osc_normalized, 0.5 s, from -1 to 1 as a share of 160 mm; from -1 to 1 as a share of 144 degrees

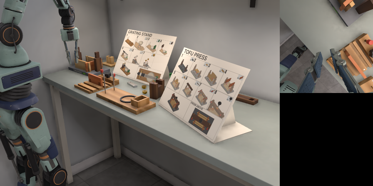R 405 17 143, 0 0 -100, 82 -57 0, 26. Base. Camera -751 -1356 612, 74 57 -37, 59 -80 -5

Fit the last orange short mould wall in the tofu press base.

[-0.359, -0.190, -0.075, 0.001, -0.002, 0.130, 0.62, 0.000, 0.000, 0.000]
